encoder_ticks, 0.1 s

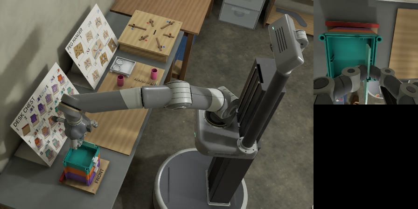R joints -42 48 -41 63 -6 98 82, 685 212 237, -4 -11 -99, -27 -96 11, 0, tips 0 -7 173, 30 95 176, 0 11 177, -30 95 176. Torso joints 711. Base. Camera 458 1107 1608, -6 -63 -77, -100 -3 9
1573,2595,1581,2760,1977,3167,2980,0,0,-7,173,30,95,176,0,11,177,-30,95,176,711,0,0,2048

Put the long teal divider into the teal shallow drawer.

1570,2603,1586,2774,1998,3133,2991,0,0,19,157,30,95,176,0,-37,143,-30,94,176,711,0,0,2048
